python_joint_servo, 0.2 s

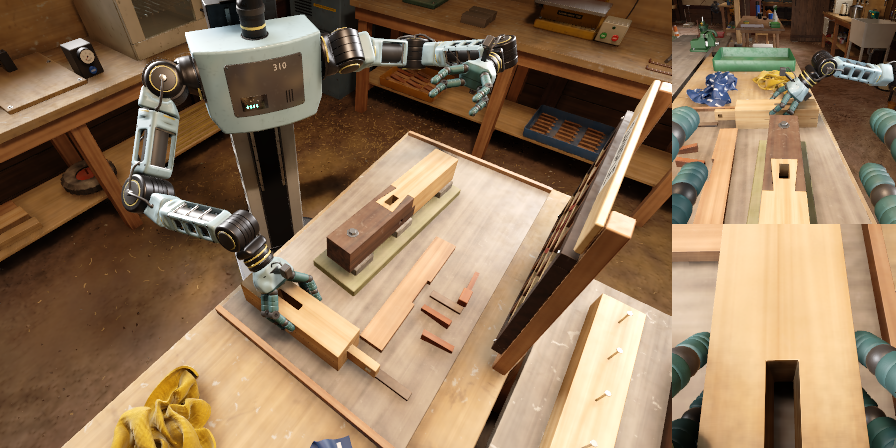R joints 39 29 -43 93 -141 62 -79, 619 -102 68, 59 34 -73, 50 -87 0, 71, tips 19 -44 131, 19 43 131, -19 43 131, -19 -44 131. L joints 136 115 -115 101 -26 82 -156, 379 387 350, 40 -91 -13, -91 -41 3, 95, tips 19 56 131, 19 -55 131, -19 -55 131, -19 55 131. Torso joints 667. Base. Camera 1024 -178 807, -62 25 -75, 38 93 0
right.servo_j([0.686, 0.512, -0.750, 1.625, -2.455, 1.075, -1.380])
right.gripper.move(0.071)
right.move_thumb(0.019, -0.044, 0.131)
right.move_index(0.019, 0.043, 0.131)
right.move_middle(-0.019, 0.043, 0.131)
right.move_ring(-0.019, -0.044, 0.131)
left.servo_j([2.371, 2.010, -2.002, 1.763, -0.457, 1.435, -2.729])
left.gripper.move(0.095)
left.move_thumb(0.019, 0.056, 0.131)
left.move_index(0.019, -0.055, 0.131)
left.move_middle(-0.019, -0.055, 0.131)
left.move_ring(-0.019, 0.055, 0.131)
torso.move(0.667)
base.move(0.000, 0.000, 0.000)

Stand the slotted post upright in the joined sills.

right.servo_j([0.689, 0.511, -0.750, 1.624, -2.453, 1.077, -1.380])
right.gripper.move(0.053)
right.move_thumb(0.019, -0.012, 0.125)
right.move_index(0.019, -0.003, 0.118)
right.move_middle(-0.019, -0.003, 0.118)
right.move_ring(-0.019, 0.002, 0.119)
left.servo_j([2.371, 2.010, -2.002, 1.764, -0.458, 1.434, -2.729])
left.gripper.move(0.096)
left.move_index(0.019, -0.056, 0.131)
left.move_middle(-0.019, -0.056, 0.131)
left.move_ring(-0.019, 0.056, 0.131)
